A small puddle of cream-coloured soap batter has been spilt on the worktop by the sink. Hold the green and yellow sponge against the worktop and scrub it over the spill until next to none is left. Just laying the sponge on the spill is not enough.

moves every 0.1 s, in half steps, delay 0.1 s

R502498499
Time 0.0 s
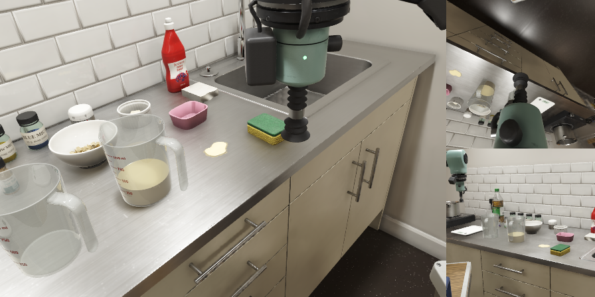C534 R513540314500600500499500400040e588445278

R503498516500504500500
R506500543500512500500
R508502573500516500500
R510504592500518500500
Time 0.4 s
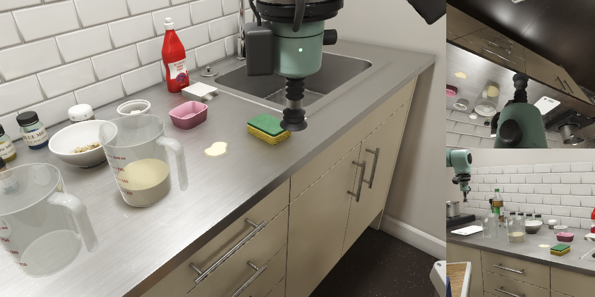C534 R514541323500600500492500400040e584445280

R512506602500518500500
R511510604501518502500
R511512604503518501500
R512514602502516499500
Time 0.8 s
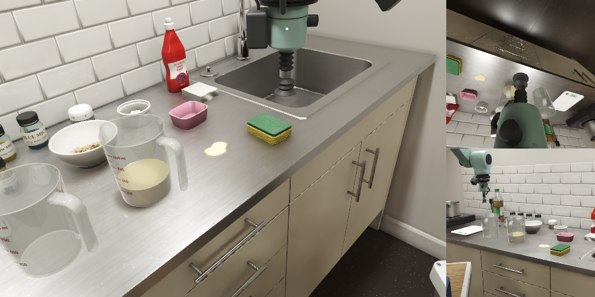C534 R516543346500600500478500402040e572447287

R511518600500516500500
R510520603500518500500
R510522603502518499500
R511526600502518499500
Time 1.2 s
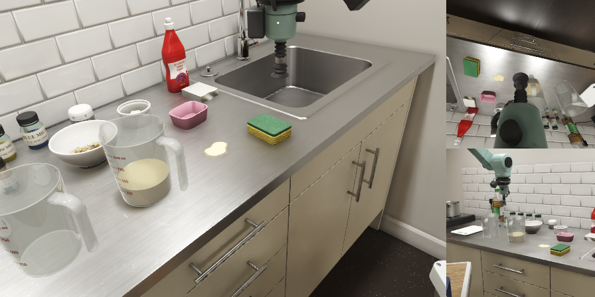C534 R518548369500600500465500406040e558452299

R511528598501518502500
R511530598501516502500
R510532596500516500500
R512536595500518500500
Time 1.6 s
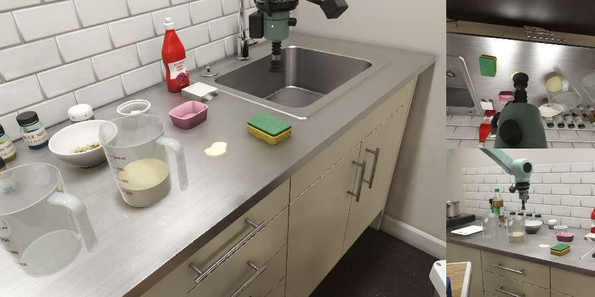C534 R519555392500600499453499412040e547461314

R511542594503518501500
R510544592503516501500
R508550588500516500500
R509556586500518500500
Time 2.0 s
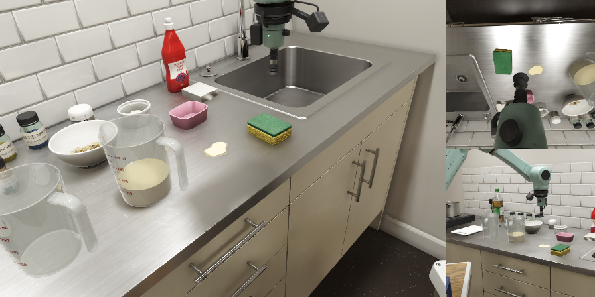C534 R521566413500600499442500418040e540474332

R509562579503518501500
R510568572503516501500
R508568558501518502500
R505562541501518502500
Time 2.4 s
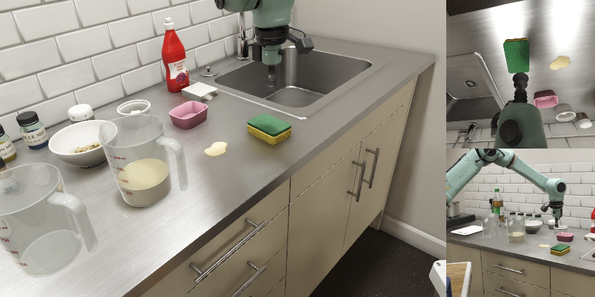C534 R522581429500600499431500427040e537490347

R504550524502516499500
R504538514502516499500
R502522505501512502500
R503506501501506502500
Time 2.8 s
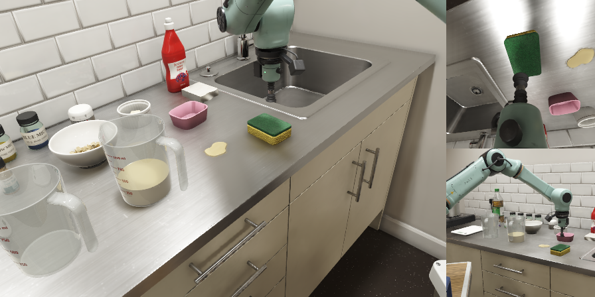C534 R523590434500600500424500435040e535497351

hold
hold
hold
hold
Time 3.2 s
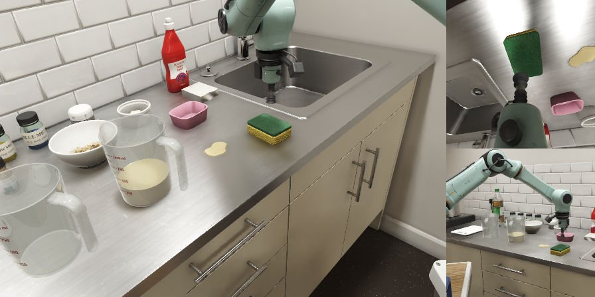C534 R523591434500600500423500436040e535497352

hold
R503494497
hold
hold
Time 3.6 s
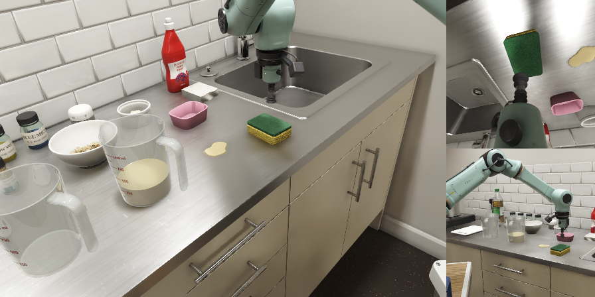C534 R523590434500600500423500436040e535497352

R501496497
hold
R503502497500502500500
R507534495500516500500
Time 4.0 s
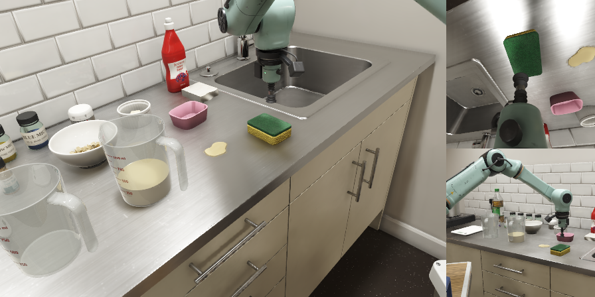C534 R523591433500600500423500437040e535497351

R508566492500530500500
R506566493500534500500
R502548495500532500500
R497526497500520500500
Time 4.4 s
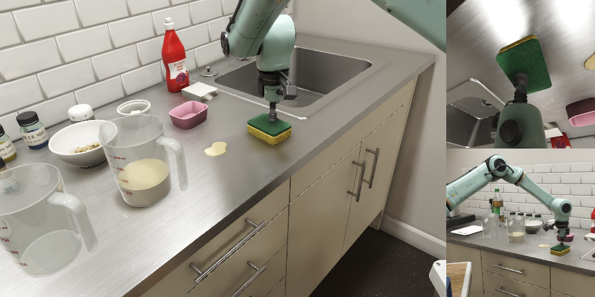C534 R523604433500600500410500457040e532504354

R489510496
R474502492
R458500488
R445500485500500500500
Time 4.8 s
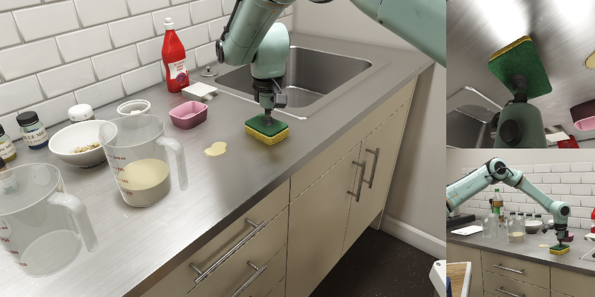C534 R518605431500600500409500459040e529506353

R441500485
R436498484
R438498488
R445498505
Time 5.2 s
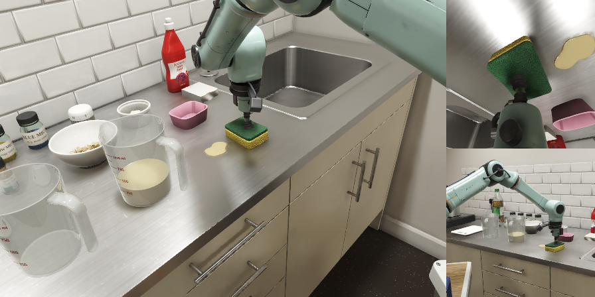C534 R504605429500600500408500460040e523509350

R457500517
R485500496
R512498464
R523496448
